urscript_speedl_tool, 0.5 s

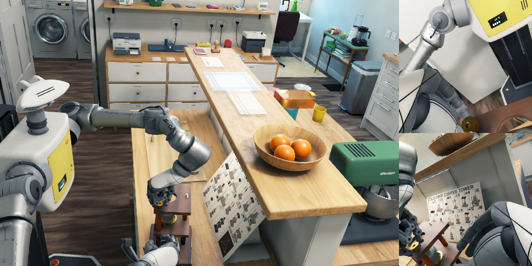R -57 798 720, -27 50 82, 95 0 31, 19, tips 16 33 134, 25 69 135, 6 68 135, -11 69 131. L -68 811 901, 0 100 0, 96 0 28, 11, tips 15 -32 134, 17 -69 136, 7 -48 68, -11 -47 60. Base. Camera 1888, 4 50 86, 100 -8 0

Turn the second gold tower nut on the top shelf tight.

speedl(in_tool([0.000, 0.000, 0.000, 0.00, 0.00, 0.00]), a=5) # right
rq_move(208) # right
set_thumb([0.000, 0.000, 0.000]) # right
set_index([0.000, 0.000, 0.000]) # right
set_middle([0.000, 0.000, 0.000]) # right
set_ring([0.000, 0.000, 0.000]) # right
speedl(in_tool([0.000, 0.002, -0.007, 0.00, 0.00, -1.63]), a=5) # left
rq_move(215) # left
set_thumb([-0.003, 0.011, 0.000]) # left
set_index([-0.002, -0.013, 0.001]) # left
set_middle([0.000, 0.000, 0.000]) # left
set_ring([0.000, 0.000, 0.000]) # left
set_base([0.000, 0.000, 0.000])
